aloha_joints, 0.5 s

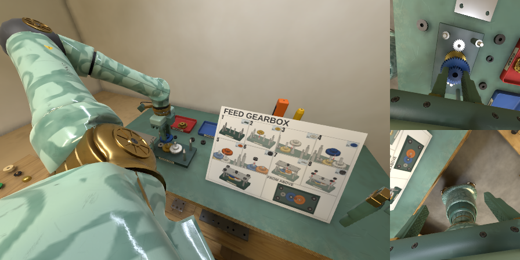R joints 123 18 -96 107 -101 103 -126, 411 -26 249, 0 0 -100, 0 -100 0, 110. L joints 48 122 -70 119 119 -66 -34, 243 557 110, 0 1 -100, 77 64 1, 26. Torso joints 277. Base. Head 62 39. Camera 132 76 523, 37 69 -63, 88 -47 0
[0.846, 2.137, -1.215, 2.083, 2.079, -1.147, -0.589, 0.24, 2.150, 0.319, -1.682, 1.863, -1.754, 1.789, -2.193, 1.00, 0.277, 0.000, 0.000, 0.000, 1.082, 0.677]

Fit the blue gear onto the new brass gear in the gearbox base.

[0.864, 2.106, -1.252, 2.080, 2.033, -1.131, -0.571, 0.00, 2.147, 0.319, -1.683, 1.863, -1.755, 1.788, -2.193, 1.00, 0.277, 0.000, 0.000, 0.000, 1.081, 0.677]
